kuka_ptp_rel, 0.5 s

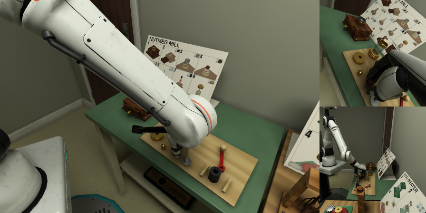R joints 21 18 119 38 56 -131, 540 -41 31, 0 0 -100, 56 83 0, 17, tips 21 47 177, 34 84 179, 9 86 179, -14 57 94, -31 55 85. Torso joints 453. Base. Camera 330 -362 513, 33 72 -61, 90 -43 -2

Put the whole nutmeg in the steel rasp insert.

PTP_REL {A1 -4.34, A2 -9.25, A3 1.86, A4 -5.94, A5 4.28, A6 6.89}
GRIP(0.0)
SET_thumb({thumb_x 1.3, thumb_y 9.6, thumb_z -2.4})
SET_index({index_x -0.7, index_y -2.5, index_z -1.7})
SET_middle({middle_x -0.6, middle_y -4.1, middle_z -1.6})
SET_ring({ring_x 0.2, ring_y 0.4, ring_z -7.2})
SET_little({little_x 1.2, little_y 2.0, little_z -6.6})
